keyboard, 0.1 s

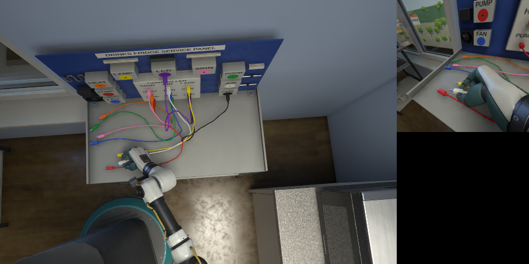R -288 1241 106, -67 73 -11, -24 -7 97, 2, tips 15 34 124, 16 58 125, 6 45 64, -10 43 57, -22 41 52. Base. Camera 1270, 0 98 18, 100 0 0

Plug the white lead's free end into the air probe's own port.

> r1 e1 x2
